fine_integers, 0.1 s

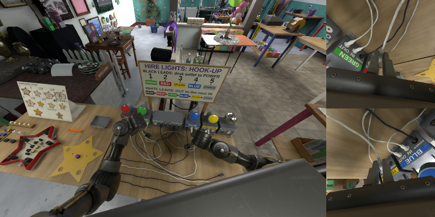R 384 -313 112, 35 -35 -87, 88 44 17, 10. L 528 76 112, 31 15 -94, -45 89 -1, 10. Base. Camera 127 -17 769, 65 -14 -75, -21 -98 0
38437,-31277,11156,14325,22047,-1510,1018,52811,7558,11226,-6505,27229,1061,1033,0,0,0

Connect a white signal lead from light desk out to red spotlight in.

41595,-26920,11737,12691,22937,-1133,40,54567,7730,11913,-4463,27602,703,27,-2,-1,0
